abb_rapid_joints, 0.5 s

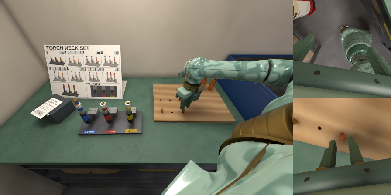R joints 118 97 -121 123 110 -97 66, 339 -454 69, -1 -1 -100, -17 -99 1, 25. L joints 144 65 -109 122 158 -121 98, 383 290 299, 0 0 -100, 0 -100 0, 110. Torso joints 272. Base. Head -40 44. Camera 156 -53 511, 55 -46 -69, -64 -77 0
T_ROB_R: MoveAbsJ [117.8,97.0,-120.9,122.6,110.1,-96.8,66.1], vmax, fine, tool0;
T_ROB_R: g_MoveTo 24.6;
T_ROB_L: MoveAbsJ [144.3,64.8,-109.2,122.5,158.2,-121.4,98.3], vmax, fine, tool0;
T_ROB_L: g_MoveTo 110.0;
Set_torso [272.1];
Set_base [0.0,0.0,0.0];
Set_head [-40.0,43.9];

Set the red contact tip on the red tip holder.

T_ROB_R: MoveAbsJ [115.4,95.7,-123.4,121.4,105.5,-90.7,64.2], vmax, fine, tool0;
Set_base [0.0,0.1,0.0];
